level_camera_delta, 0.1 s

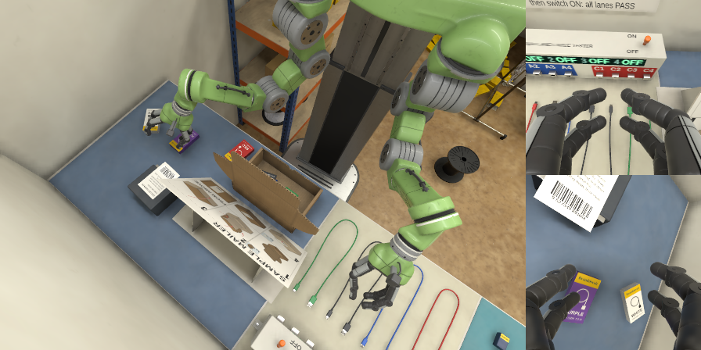R -296 824 507, -52 85 -8, -85 -50 19, 83, tips 18 -49 147, 18 50 147, -18 50 147, -18 -49 146. L 250 736 22, -42 72 -56, -80 0 60, 15, tips 18 16 147, 18 -16 146, -18 -16 147, -18 16 147. Base. Camera 1763, 2 91 41, 100 -2 0

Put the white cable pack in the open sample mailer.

R478507533485504491501t500500500i500500500m500499500r500500500 L500500500500500500501t500499499i500499501m500499500r500501500 B500500500
